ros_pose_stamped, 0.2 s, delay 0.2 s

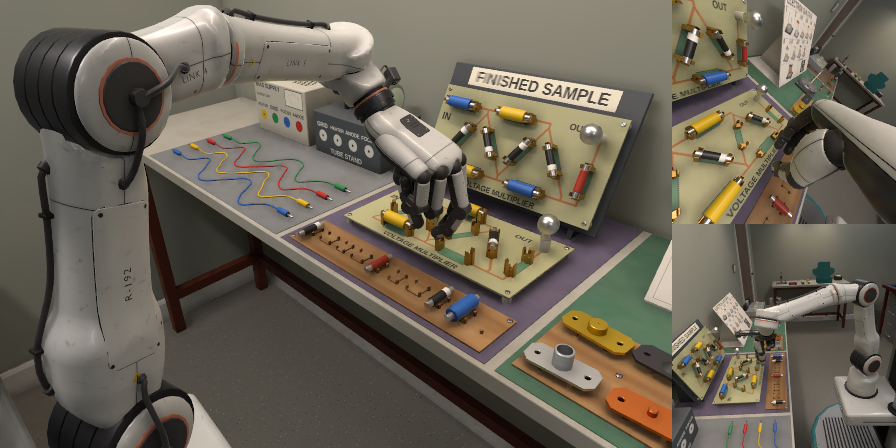R 578 41 67, 2 -2 -100, 26 -96 2, 21, tips 21 46 176, 34 87 178, 9 88 177, -14 57 88, -31 56 79. Base. Camera 29 -461 483, 51 71 -49, 79 -61 -5
pose: {position: {x: 0.5781, y: 0.0410, z: 0.0667}, orientation: {x: 0.991, y: 0.133, z: 0.008, w: 0.011}}
gripper: {position: 0.0206}
thumb: {thumb_x: 0.0210, thumb_y: 0.0459, thumb_z: 0.1762}
index: {index_x: 0.0338, index_y: 0.0874, index_z: 0.1783}
middle: {middle_x: 0.0088, middle_y: 0.0883, middle_z: 0.1774}
ring: {ring_x: -0.0140, ring_y: 0.0567, ring_z: 0.0875}
little: {little_x: -0.0309, little_y: 0.0560, little_z: 0.0791}
base: {forward: 0.0000, left: 0.0000, turn_left: 0.000}

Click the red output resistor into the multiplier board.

pose: {position: {x: 0.5125, y: 0.0771, z: 0.0518}, orientation: {x: 1.000, y: 0.023, z: -0.002, w: 0.016}}
gripper: {position: 0.0209}
thumb: {thumb_x: 0.0213, thumb_y: 0.0455, thumb_z: 0.1761}
index: {index_x: 0.0337, index_y: 0.0881, index_z: 0.1782}
middle: {middle_x: 0.0088, middle_y: 0.0869, middle_z: 0.1776}
ring: {ring_x: -0.0141, ring_y: 0.0571, ring_z: 0.0938}
little: {little_x: -0.0306, little_y: 0.0558, little_z: 0.0824}
base: {forward: 0.0001, left: 0.0000, turn_left: 0.000}
